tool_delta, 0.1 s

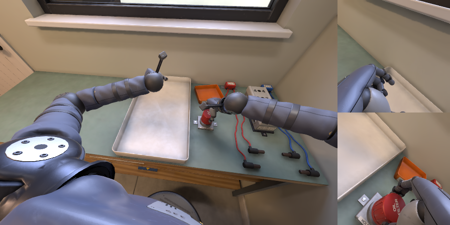R 202 505 388, 1 100 -1, -8 1 100, 50, tips 16 14 124, 24 80 125, 6 79 125, -10 41 58, -21 41 53. L -45 408 579, 46 62 63, 81 0 -59, 39, tips 15 -10 124, 15 -84 125, 6 -43 74, -10 -40 67, -22 -39 60. Base. Head 26 51. Camera 583, 0 78 63, 100 0 0

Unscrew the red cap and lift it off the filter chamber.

R500500497500501463485t502532492i498481496m500483495r499501498l500500499 L500500499500500500501t500500500i500499500m500500499r500500500l500500500 B500500500
